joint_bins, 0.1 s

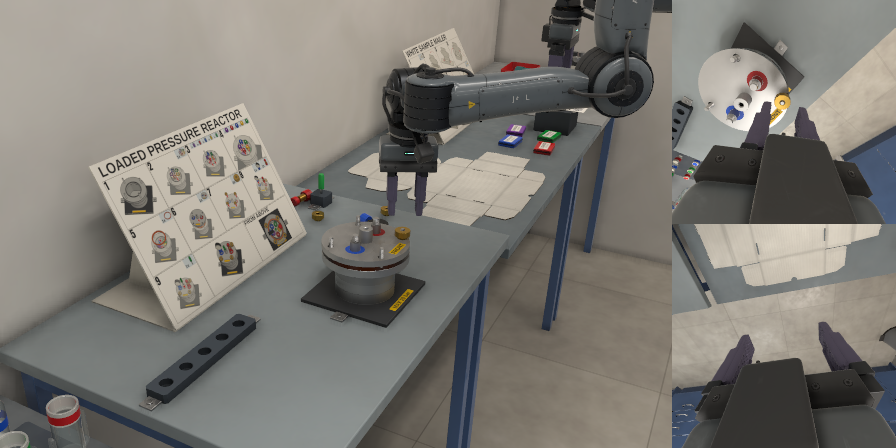R joints -40 12 -7 138 31 -98 -18, 200 -271 1099, 0 0 -100, 0 -100 0, 94. L joints -7 -4 32 98 -80 -89 -14, 317 327 988, 0 0 -100, -89 -46 0, 36. Torso joints 726. Base. Camera -117 1421 1510, 42 -80 -43, -88 -47 1

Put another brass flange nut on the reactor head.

128 128 128 128 128 128 127 255 128 128 128 128 128 128 128 99 128 128 128 128
